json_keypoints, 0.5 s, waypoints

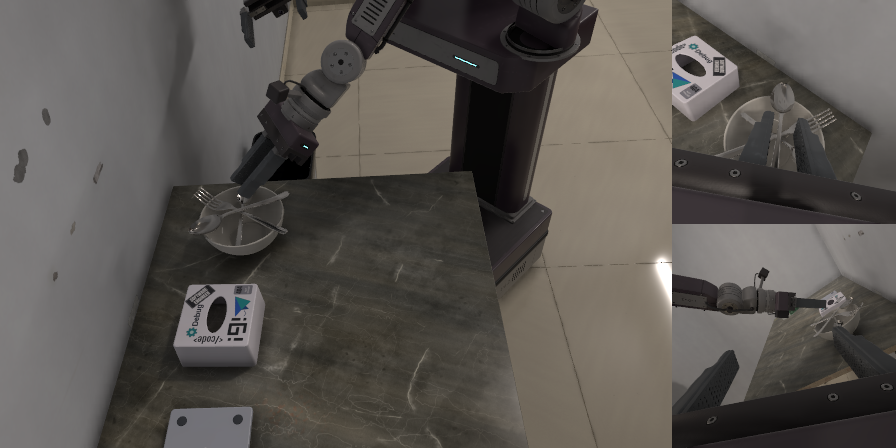R 385 -208 223, 59 80 -7, 73 -57 -38, 110. L 665 20 138, 71 -27 -65, -32 -95 4, 25. Camera 1004 676 802, -42 -53 -74, -72 69 -8
{"right": {"points": [314.4, -304.6, 231.3, 337.9, -171.2, 247.6, 432.6, -245.1, 198.0]}, "left": {"points": [579.5, 52.2, 215.5, 657.9, -1.9, 139.0, 672.6, 41.1, 137.2]}}

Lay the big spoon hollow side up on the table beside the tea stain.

{"right": {"points": [314.4, -304.7, 231.2, 337.7, -171.2, 247.5, 432.6, -245.1, 198.1]}, "left": {"points": [616.5, 39.2, 172.1, 695.1, -14.8, 95.7, 709.8, 28.2, 94.0]}}
